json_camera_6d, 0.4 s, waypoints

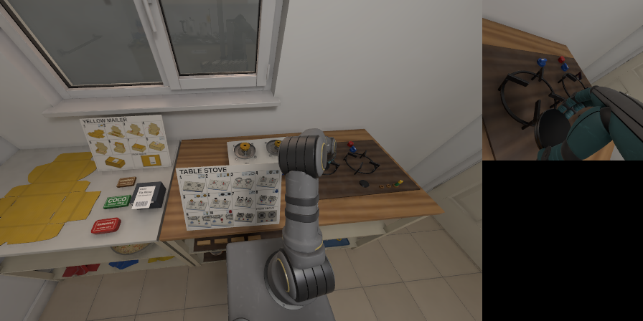R 401 16 783, 2 65 76, 86 -40 31, 54, tips 13 6 105, 20 72 105, 6 73 106. Base. Head -6 49. Camera 755, 0 -66 -75
{"arm": {"position": [0.401, 0.016, 0.783], "rotation": [-0.505, -0.652, 0.566, 0.863, -0.395, 0.314], "gripper": 0.054, "thumb": [0.013, 0.006, 0.105], "index": [0.020, 0.072, 0.105], "middle": [0.006, 0.073, 0.106]}, "base": [0.000, 0.000, 0.000], "head": [-0.099, 0.851]}

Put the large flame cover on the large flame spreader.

{"arm": {"position": [0.252, -0.037, 0.829], "rotation": [-0.735, -0.512, 0.445, 0.678, -0.570, 0.465], "gripper": 0.039, "thumb": [0.013, 0.017, 0.104], "index": [0.019, 0.067, 0.105], "middle": [0.006, 0.068, 0.104]}, "base": [0.000, 0.000, 0.000], "head": [-0.100, 0.850]}
